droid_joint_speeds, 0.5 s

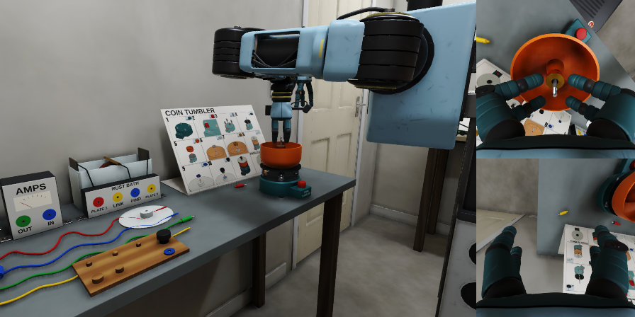R joints 109 63 -92 102 -78 103 131, 459 -297 273, 0 0 -100, 0 100 0, 112, tips 19 -66 131, 19 66 131, -19 66 131, -19 -66 131. L joints 95 7 -94 92 -86 86 -154, 405 -58 157, 0 0 -100, -53 85 0, 29, tips 19 22 109, 19 -22 109, -19 -22 109, -19 22 109. Torso joints 687. Base. Camera -31 717 321, 60 -77 -23, -79 -62 -1

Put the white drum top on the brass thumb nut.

[0.00, 0.00, 0.00, 0.00, 0.00, 0.00, 0.00, 0.00, 0.000, 0.000, 0.000, 0.000, 0.000, 0.000, 0.000, 0.000, 0.000, 0.000, 0.000, 0.000, 0.09, 0.57, 0.03, 0.17, 0.07, 0.09, 0.35, 0.74, 0.000, 0.000, 0.000, 0.000, 0.000, 0.000, 0.000, 0.000, 0.000, 0.000, 0.000, 0.000, 0.002, 0.000, 0.000, 0.000]
